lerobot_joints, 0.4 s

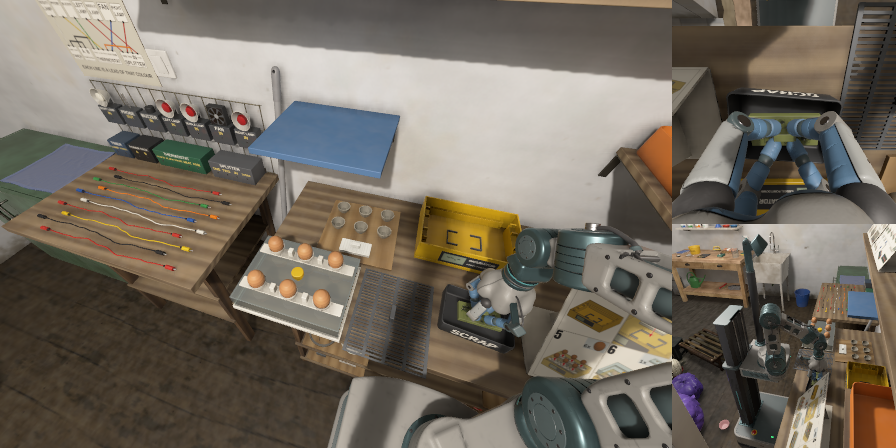R joints 54 -69 -9 141 0 48 -30, 380 -74 929, 0 0 -100, 71 71 0, 18, tips 0 -18 156, 19 0 156, 0 18 156, -18 0 156. Torso joints 578. Base. Head 18 48. Camera 14 187 1548, 64 21 -74, 31 -95 0
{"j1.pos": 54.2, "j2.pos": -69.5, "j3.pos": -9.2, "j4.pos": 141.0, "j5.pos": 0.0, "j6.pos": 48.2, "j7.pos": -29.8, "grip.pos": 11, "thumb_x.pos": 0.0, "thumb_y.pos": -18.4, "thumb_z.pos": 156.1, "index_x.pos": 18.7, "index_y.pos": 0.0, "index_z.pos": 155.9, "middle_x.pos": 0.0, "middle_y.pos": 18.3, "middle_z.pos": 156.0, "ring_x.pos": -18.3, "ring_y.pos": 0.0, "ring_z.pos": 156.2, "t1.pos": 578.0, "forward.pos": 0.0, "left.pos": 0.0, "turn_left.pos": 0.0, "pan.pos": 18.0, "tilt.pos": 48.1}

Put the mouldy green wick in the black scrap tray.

{"j1.pos": 62.5, "j2.pos": -79.0, "j3.pos": 3.0, "j4.pos": 139.3, "j5.pos": -0.3, "j6.pos": 37.3, "j7.pos": -27.3, "grip.pos": 2, "thumb_x.pos": 0.0, "thumb_y.pos": -10.8, "thumb_z.pos": 151.9, "index_x.pos": 6.0, "index_y.pos": 0.0, "index_z.pos": 150.0, "middle_x.pos": -1.0, "middle_y.pos": 5.3, "middle_z.pos": 150.0, "ring_x.pos": -5.3, "ring_y.pos": 0.0, "ring_z.pos": 150.1, "t1.pos": 577.0, "forward.pos": 0.2, "left.pos": 0.0, "turn_left.pos": 0.0, "pan.pos": 17.9, "tilt.pos": 48.0}
